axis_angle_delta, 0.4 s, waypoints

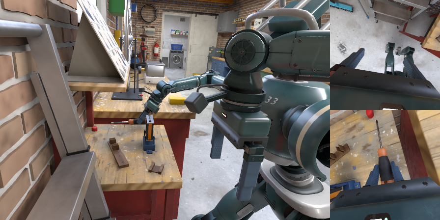R 462 -426 47, 56 7 -82, -3 -99 -11, 33. L 320 266 227, 0 0 -100, 0 -100 0, 110. Base. Camera 493 573 444, -15 -94 -32, -99 13 6

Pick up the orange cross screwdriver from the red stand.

right position: -0.3 5.1 7.0; rotation: 0.77 0.18 -0.61 29.0; gripper: 0.0
left position: 0.0 0.0 -0.1
base: 0.0 0.0 -0.1
